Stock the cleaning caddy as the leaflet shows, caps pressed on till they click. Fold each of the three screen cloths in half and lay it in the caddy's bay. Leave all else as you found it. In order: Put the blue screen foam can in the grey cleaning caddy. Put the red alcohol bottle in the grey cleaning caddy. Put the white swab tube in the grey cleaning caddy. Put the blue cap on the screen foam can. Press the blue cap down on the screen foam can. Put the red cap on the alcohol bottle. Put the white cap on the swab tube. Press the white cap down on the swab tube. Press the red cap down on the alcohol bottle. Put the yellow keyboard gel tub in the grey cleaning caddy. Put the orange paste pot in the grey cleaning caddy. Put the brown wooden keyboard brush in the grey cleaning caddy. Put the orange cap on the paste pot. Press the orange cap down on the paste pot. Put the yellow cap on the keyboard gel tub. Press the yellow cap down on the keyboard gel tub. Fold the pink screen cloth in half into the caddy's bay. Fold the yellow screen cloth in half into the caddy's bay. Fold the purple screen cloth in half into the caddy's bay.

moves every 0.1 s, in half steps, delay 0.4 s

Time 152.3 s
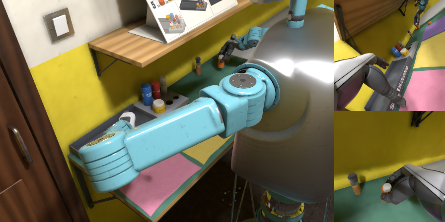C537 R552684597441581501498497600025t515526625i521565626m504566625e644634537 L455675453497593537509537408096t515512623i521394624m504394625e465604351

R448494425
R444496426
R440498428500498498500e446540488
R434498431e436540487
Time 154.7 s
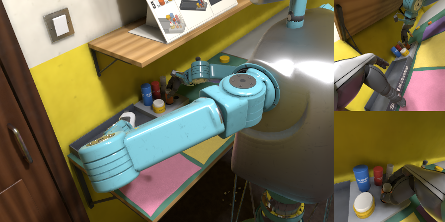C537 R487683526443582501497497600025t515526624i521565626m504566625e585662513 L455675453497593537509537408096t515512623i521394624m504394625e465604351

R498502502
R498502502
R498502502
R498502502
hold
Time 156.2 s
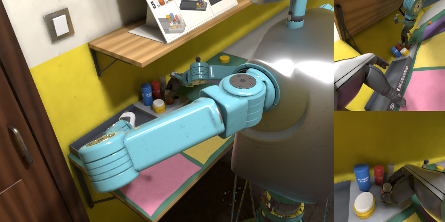C537 R486685527443582501497497600025t515526624i521565626m504566625e585662513 L455675453497593537509537408096t515512623i521394624m504394625e465604351

R500516500
R500514500
R500510500
hold
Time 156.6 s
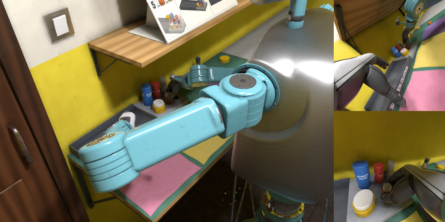C537 R486688527444583501497497600025t515526624i521565626m504566625e585662512 L455675453497593537509537408096t515512623i521394624m504394625e465604351

hold
R500502500t501511498i500492498m500497499
Rt500504500i500497500m500499500
Rt500499500i500501500m500501500
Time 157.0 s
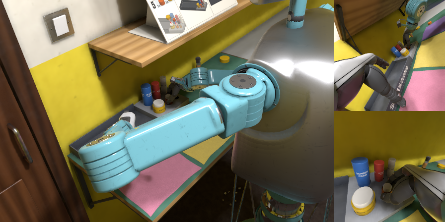C537 R486690527444583501497497600025t515526624i521565626m504566625e585663512 L455675453497593537509537408096t515512623i521394624m504394625e465604351

R500500500t500499500m500502500
Rt500498500i500502500m500502500
Rt500498500i500502500m500503500
Rt500495500i500508500m500506500
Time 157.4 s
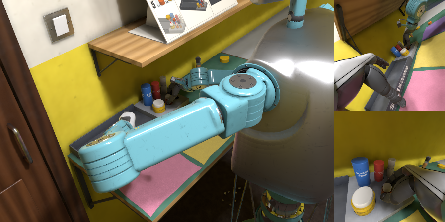C537 R486690527444583501497497600026t515525625i521565626m504566625e585663512 L456675453497593537509537408096t515512623i521394624m504394625e465604351

Rt500494499i500508499m500507500
Rt500496499
Rt500498500i500503500
hold
hold
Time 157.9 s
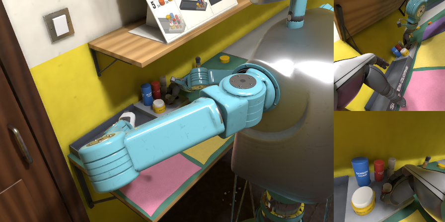C537 R486690527444583501497497600032t515522625i521569626m504570625e585663512 L455675453497593537509537408096t515512623i521394624m504394625e465604351

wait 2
R504496500
R508488501
R516478500
R520470500
R528464503
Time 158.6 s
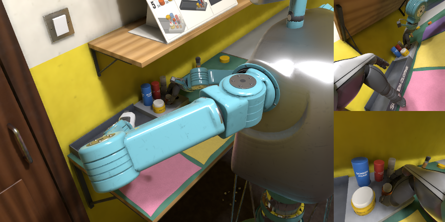C537 R486690527444583501497497600043t515518625i521576626m504575625e585663512 L455675453497593537509537408096t515512623i521394624m504394625e465604351

R533460506e522494522
R540464516e529492527
R545468529e539494530
R555478544e552494533
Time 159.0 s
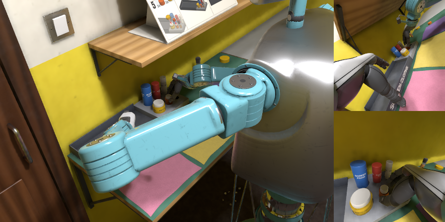C537 R489686527444583501497497600043t515518625i521576626m504575625e587663513 L455675453497593537509537408096t515512623i521394624m504394625e465604351

R560484554e564490535
R565490561e572486536
R565492565e574482534
R562494570e572476534
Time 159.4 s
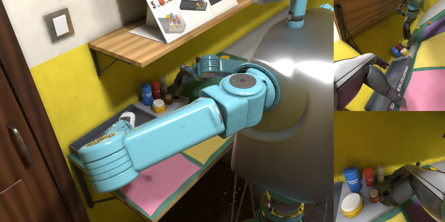C537 R497679530444583501497497600043t515518625i521576626m504575625e594662518 L455675453497593537509537408096t515512623i521394624m504394625e465604351

R556492574e568470533
R549494579500500502500e562468529
R543496584500498502500
R538498586
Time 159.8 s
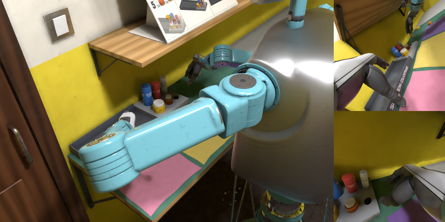C537 R511676542444583501497497600043t515518625i521576626m504575625e608659525 L455675453497593537509537408096t515512623i521394624m504394625e465604351

R534496589500498502500
R534496589
R534496587e530464521
R534498587500498502500
